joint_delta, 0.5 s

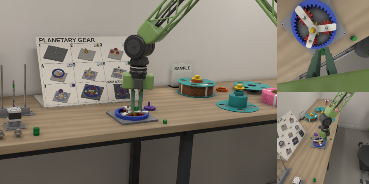R joints -9 39 100 0 41 58, 857 120 48, 0 0 -100, -76 -65 0, 15. Torso joints 523. Base. Camera -38 1381 521, 56 -79 -25, -81 -59 6

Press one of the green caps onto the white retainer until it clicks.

R507528438499532493485 B500500500
